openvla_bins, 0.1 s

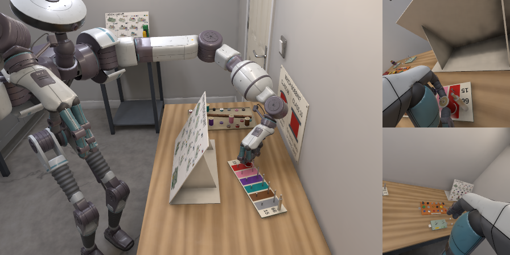R -279 20 693, 5 84 53, 77 31 -56, 119, tips 21 -14 152, 30 130 154, 6 130 155. L 247 144 1275, 1 87 50, 73 -34 59, 10, tips 24 -36 133, 27 -78 135, 9 -55 79. Base. Camera 1643, -4 -85 -53

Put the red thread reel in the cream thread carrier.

128 128 128 128 128 128 255 128 128 128 128 128 128 128 128 128 128 128 128 128 128 128 25 128 128 128 128 126 128 128 128 128 128 128 128
